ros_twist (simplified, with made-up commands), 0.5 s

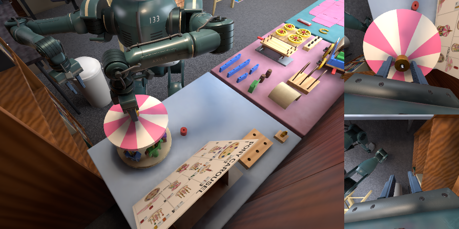R 317 -279 181, -1 1 -100, 84 -54 -2, 35. L 475 19 248, 0 -1 -100, 91 41 0, 49. Base. Camera 813 203 750, -55 -7 -83, -8 100 -3

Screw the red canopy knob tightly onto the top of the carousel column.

right_twist: {linear: {x: 0.000, y: 0.000, z: 0.000}, angular: {x: 0.00, y: 0.00, z: 0.00}}
right_gripper: {position: 0.035}
left_twist: {linear: {x: -0.010, y: 0.032, z: 0.089}, angular: {x: 0.00, y: 0.00, z: 0.20}}
left_gripper: {position: 0.052}
cmd_vel: {linear: {x: 0.000, y: 0.000}, angular: {z: 0.000}}
